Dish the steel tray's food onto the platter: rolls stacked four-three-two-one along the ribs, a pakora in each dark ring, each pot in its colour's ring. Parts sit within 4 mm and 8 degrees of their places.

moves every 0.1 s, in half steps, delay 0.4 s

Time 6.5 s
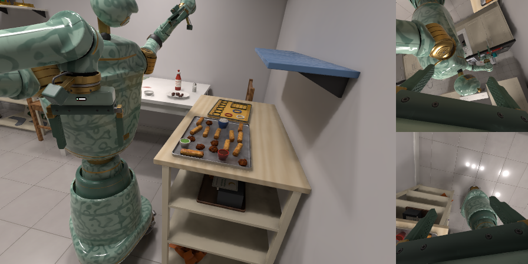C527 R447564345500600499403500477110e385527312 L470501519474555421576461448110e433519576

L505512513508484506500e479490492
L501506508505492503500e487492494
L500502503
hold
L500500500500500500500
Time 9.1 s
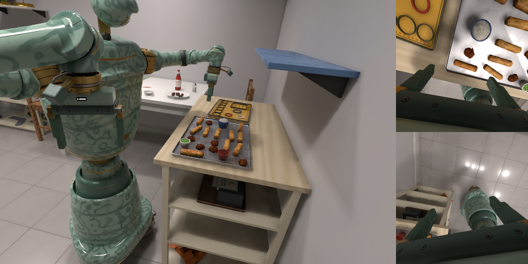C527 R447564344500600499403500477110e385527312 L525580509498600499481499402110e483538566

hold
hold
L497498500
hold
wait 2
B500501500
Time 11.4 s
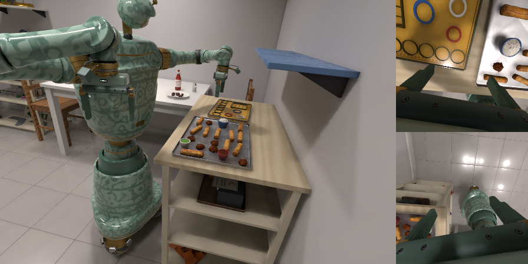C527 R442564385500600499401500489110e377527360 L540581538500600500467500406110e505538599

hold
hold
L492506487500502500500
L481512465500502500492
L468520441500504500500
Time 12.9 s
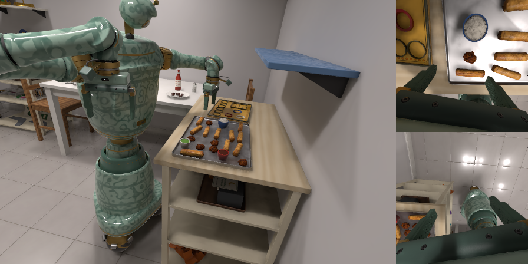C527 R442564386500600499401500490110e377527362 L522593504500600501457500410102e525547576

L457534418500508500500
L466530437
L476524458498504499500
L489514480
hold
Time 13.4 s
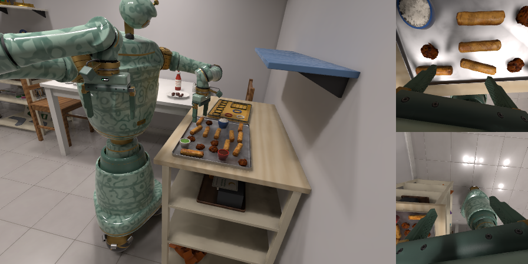C527 R442564386500600499401500490110e377527362 L509603480500600501450501413102e530555550

hold
hold
hold
L504506501
L509516501
L509532501
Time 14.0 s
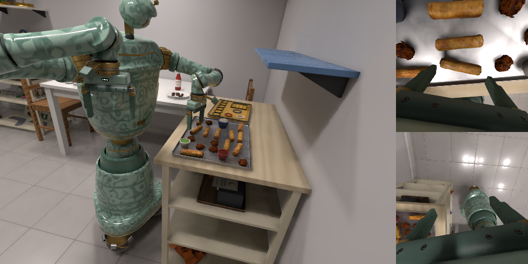C527 R442564386500600500401500490110e377527362 L507606476500600500449500414102e530557544

L503542502500502500497
L500532500500502500496
L500516500500500500497
hold
L499500502500500500497
hold
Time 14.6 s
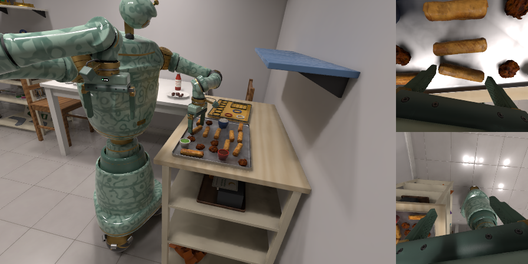C527 R442564386500600500401500490110e377527362 L508614476500600500449500414098e529561545

L499498502500500500497
hold
hold
L500480500500500500497
L502456504
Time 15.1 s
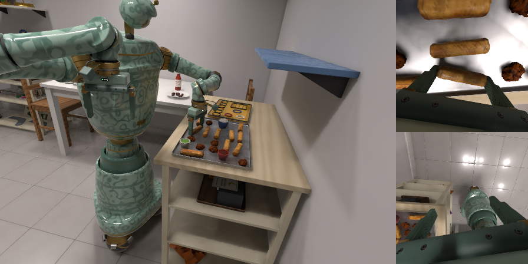C527 R442564386500600500401500490110e377527362 L508614476500600500449500414092e529561545

L513428516
L525414534500498500497
L540422555500496500500
L553442571500494500500
L563466584502494501497
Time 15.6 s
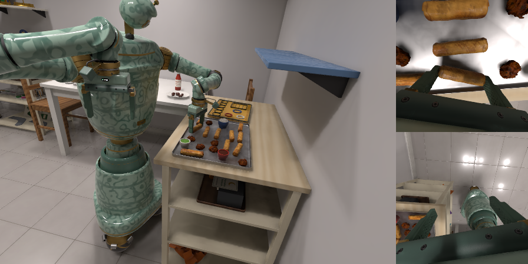C527 R442564386500600500401500490110e377527362 L510606477500600500449500414089e530557546

L567484589502494501500
L568500592500494500500
L569508590500494500500
L570510591500494500497
L569510590500494500496
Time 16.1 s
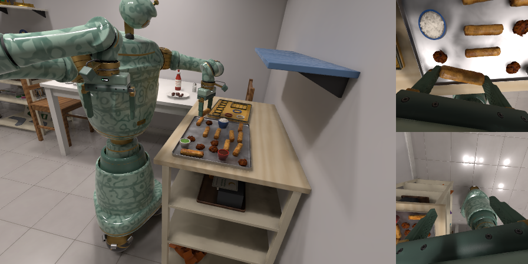C527 R442564386500600500401500490110e377527362 L522593493500600500452500412085e528546567

L566510590501494498508
L568512592501494498500
L569512590501496498508
L569510590500494500500
L567510589500494500500
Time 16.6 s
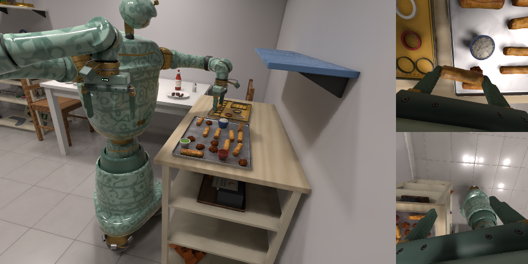C527 R442564386500600500401500490110e377527362 L540595517499600499457499410082e518544587

L569510590501494498500
L569510590501494498500
L569510590501494498500
L567510589501494498500
L569510590501494498500
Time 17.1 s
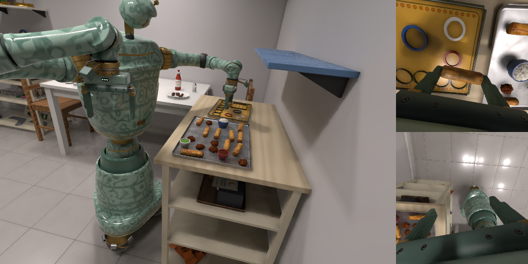C527 R442564386500600500401500490110e377527362 L560598543499600499462499408081e511542596

L570512588501494498500
L568512587
L569514586501496498500
L567514582501494498500
L553514564
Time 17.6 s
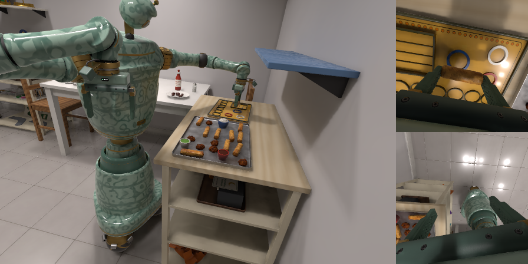C527 R442564386500600500401500490110e377527362 L578601566499600499467499406081e512543595

L536514543501498498500
L518508520
hold
hold
hold
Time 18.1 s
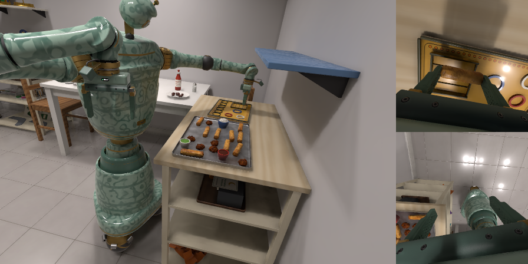C527 R442564386500600499401500490110e377527362 L591605584500600499470499405081e520545584

hold
hold
L500500497
hold
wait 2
L498506503
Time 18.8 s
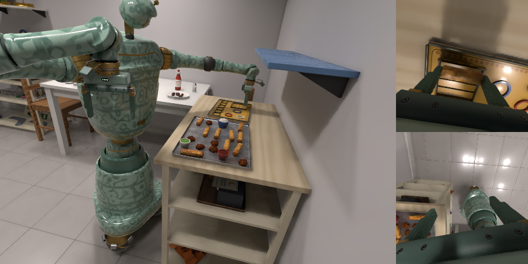C527 R442564386500600499401500490110e377527362 L593606585500600500470500405081e521545583

L495512507
L495516507
L496518502
L498514499
L500510500500500500520
hold
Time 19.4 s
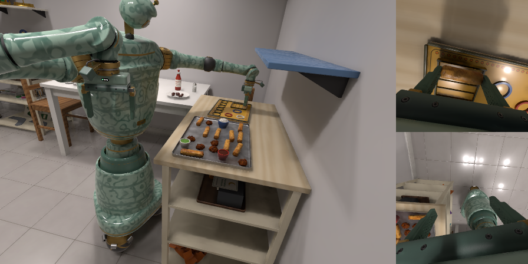C527 R442564386500600499401500490110e377527362 L592608586500600500470500405081e520546583

hold
hold
hold
hold
hold
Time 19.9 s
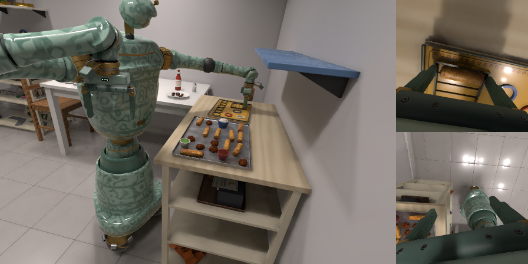C527 R442564386500600499401500490110e377527362 L592611586500600500470500404101e521548583

hold
L498480499
L497460493
L489452463
L482460429502498501500
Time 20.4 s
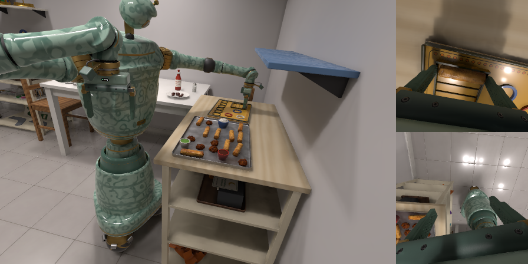C527 R442564386500600499401500490110e377527362 L592611586500600500470500404101e521548583

L475476404
L472492394
L471502392
L471504392
L472504390497498500500
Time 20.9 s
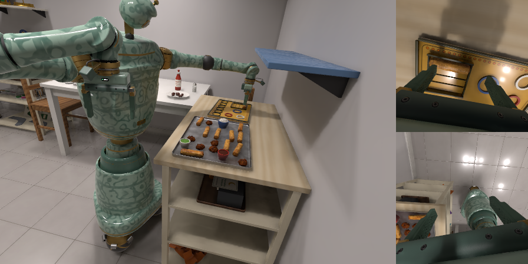C527 R442564386500600500401500490110e377527362 L588601571500600501471501404101e518544587

L471504389e520502472
L472504390500498500500
L472504390
L471504392
L471504392
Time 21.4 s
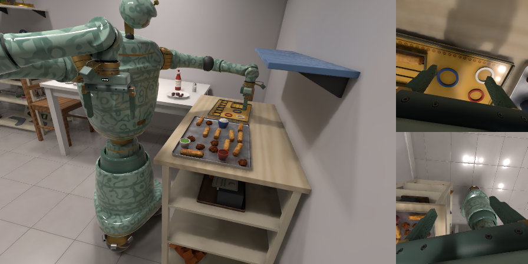C527 R442564386500600499401499490110e377527362 L581603542500600500472500404101e521545583

L471504392500498500500
L471504392
L473504393
L474506398
L480510420498498499500
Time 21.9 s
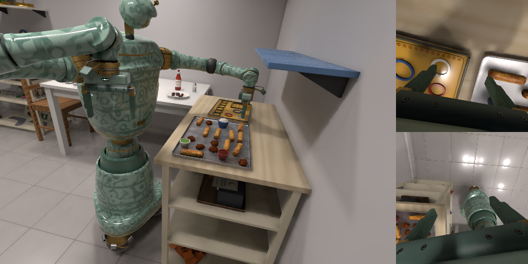C527 R442564386500600499401500490110e377527362 L575604517500600501473501404101e527547570

L486514446
L493510475
hold
hold
hold
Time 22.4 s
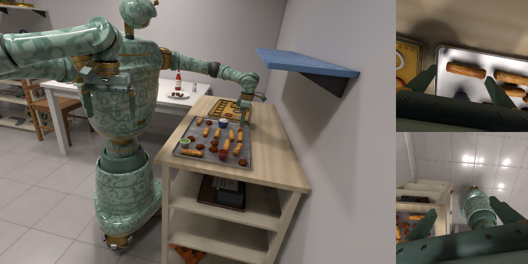C527 R442564386500600499401500490110e377527362 L569607493500600501475501403101e531550555

hold
hold
L499498502
hold
L499498502
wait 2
L498506503
L497514505
L497528505499502502500
L498536503500502500497
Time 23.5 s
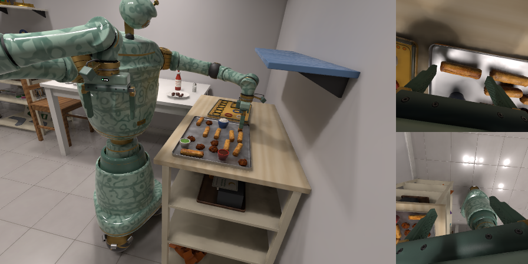C527 R442564386500600500401500490110e377527362 L569607493500600500475500403101e531551554

L499530502500500500500
hold
L498502499500500500497
hold
L500500500500500500497
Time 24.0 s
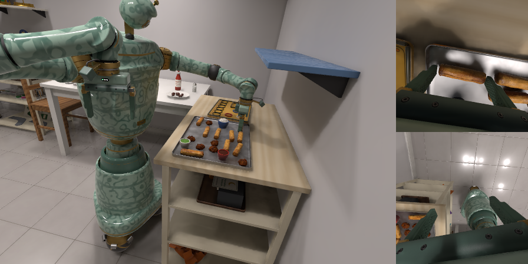C527 R442564386500600500401500490110e377527362 L568614494500600500474500403098e530554555

hold
hold
L499498502500500500497
L499496502
L499478502
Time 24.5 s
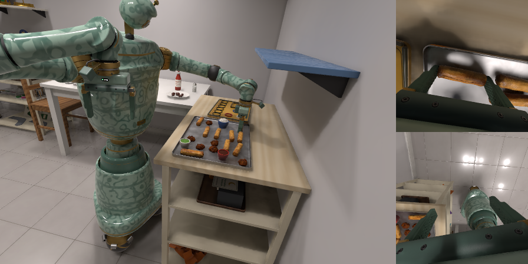C527 R442564386500600500401500490110e377527362 L568614494500600500474500403093e530554555

L501458506500500500497
L507444532
L511442564
L518458593500502500497
L520478607
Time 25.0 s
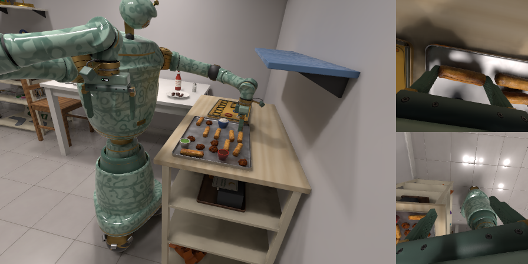C527 R442564386500600500401500490110e377527362 L568610494500600500474500403089e530552555

L520492614
L518496613500500500497
L521496613
L521494613500502500500
L521494613
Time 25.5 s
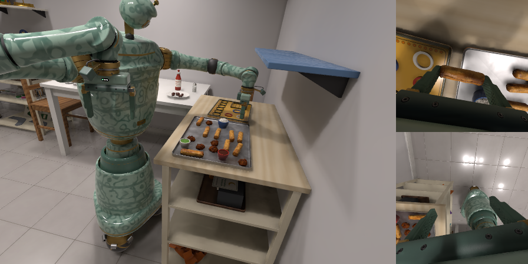C527 R442564386500600500401500490110e377527362 L573601520500600500473500404085e526546572

L521496613500500500497
L521496613500500500496
L520496614
L521494613500502500500
L522496611
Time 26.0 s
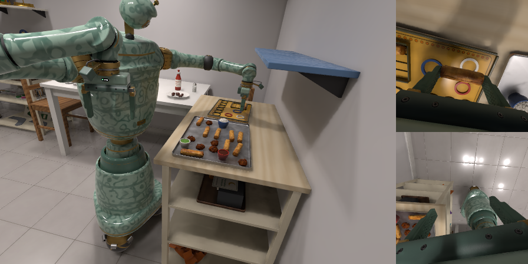C527 R442564386500600500401500490110e377527362 L579600550500600500472500404082e519544587

L521500613
L518504606
L514514581
L509520550
L504516522503502500500
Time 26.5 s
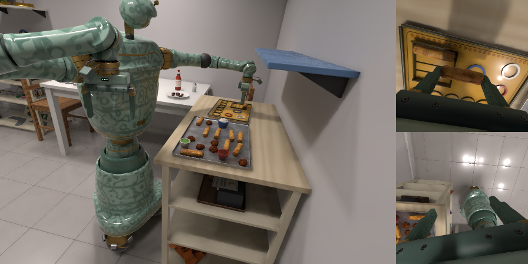C527 R442564386500600500401500490110e377527362 L584599576500600499471499404081e514542592

hold
hold
hold
hold
hold
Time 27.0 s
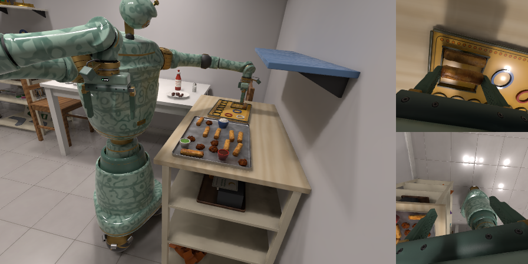C527 R442564386500600500401500490110e377527362 L586603588500600500471500404081e515543592

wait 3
L500510497
L500524497
L498534499
L498536499
L497526500
L499514502498498499520
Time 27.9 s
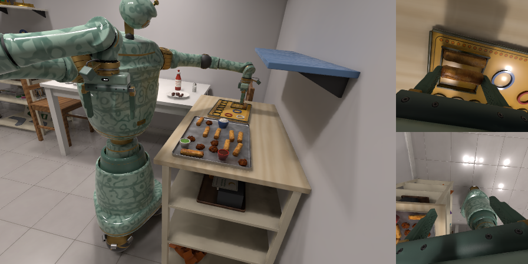C527 R442564386500600499401500490110e377527362 L586605588500600500471500404081e515544592

L502506501
L500502500500500500500
hold
hold
hold
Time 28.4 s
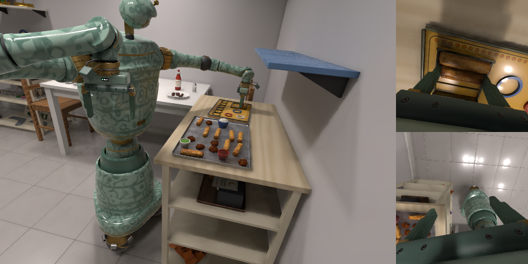C527 R442564386500600499401500490110e377527362 L586611588500600500471500404101e515546591

L500478497
L498458489
L491456457
L483470420
L479486395500498500500
L477494386
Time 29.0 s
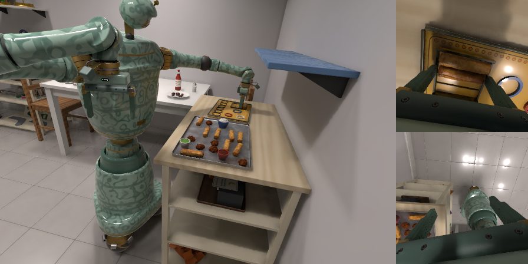C527 R442564386500600499401500490110e377527362 L586607587500600500471500404101e515545592

L476500385
L477502383
L478502385
L478500385
L477498386500498500500
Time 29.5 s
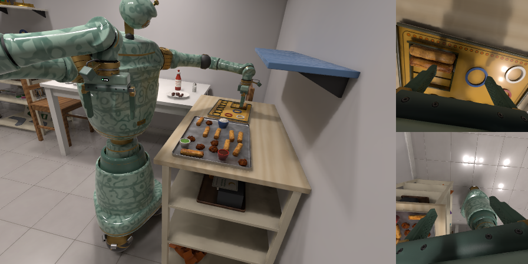C527 R442564386500600499401499490110e377527362 L581603561500600500472500404101e516544591

L476498385
L477500386
L477500386
L477500386
L477500386500498500500
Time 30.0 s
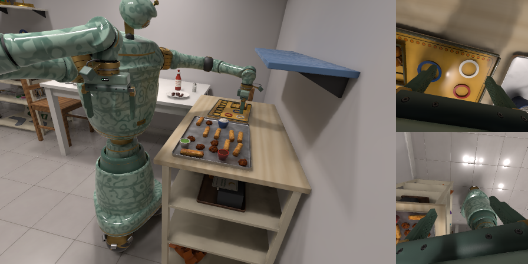C527 R442564386500600499401500490110e377527362 L576604534500600500473500404101e522547580

L477500386
L477500386
L477500386
L477500386498498499500
L479500387
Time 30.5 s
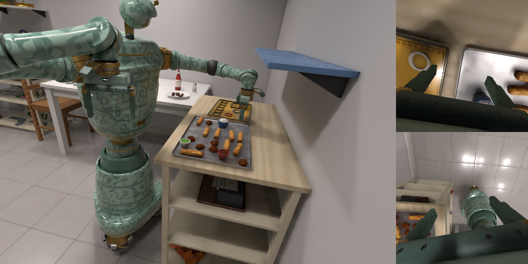C527 R442564386500600499401500490110e377527362 L570604504500600501474501404101e530549561

L479500395
L483506417
L488512445
L494510474
L499504492
